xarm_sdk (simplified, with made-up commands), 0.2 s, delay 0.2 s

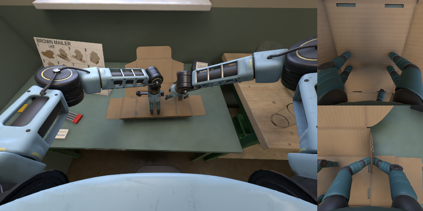R 534 -102 53, 42 2 -91, 6 -100 1, 0, tips 19 -4 130, 19 8 131, -19 53 134, -19 -56 133. L 486 21 16, 0 0 -100, 100 5 0, 83, tips 18 49 131, 19 -50 131, -19 -52 131, -19 49 131. Base. Head 0 57. Camera 121 -1 579, 54 0 -84, 0 -100 0
right.set_servo_cartesian([534.0, -102.0, 53.3, 179.6, -24.9, 3.5])
right.set_gripper_position(0)
right.move_thumb(19.1, -4.1, 129.8)
right.move_index(18.6, 8.2, 130.5)
right.move_middle(-18.6, 53.2, 133.8)
right.move_ring(-18.6, -55.8, 133.2)
left.set_servo_cartesian([486.2, 21.1, 16.2, 179.8, 0.0, 92.7])
left.set_gripper_position(631)
left.move_thumb(18.3, 48.8, 131.1)
left.move_index(18.6, -50.3, 130.8)
left.move_middle(-18.6, -51.6, 131.0)
left.move_ring(-18.6, 49.4, 131.2)
base.move(0.0, 0.0, 0.0)
head.move(-0.1, 57.2)

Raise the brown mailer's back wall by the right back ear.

right.set_servo_cartesian([506.8, -103.7, 35.7, 179.9, -25.3, 3.4])
right.move_thumb(18.5, 20.0, 114.5)
right.move_index(18.6, -30.1, 99.8)
right.move_middle(-18.6, 53.6, 133.7)
right.move_ring(-18.6, -56.2, 133.1)
left.set_servo_cartesian([486.5, 22.4, 5.8, 180.2, 0.0, 93.4])
left.set_gripper_position(640)
left.move_thumb(19.3, 51.9, 131.2)
left.move_index(18.6, -48.5, 131.3)
left.move_middle(-18.6, -51.4, 131.0)
left.move_ring(-18.6, 50.7, 131.3)
base.move(-0.1, 0.0, 0.0)
head.move(0.0, 57.2)
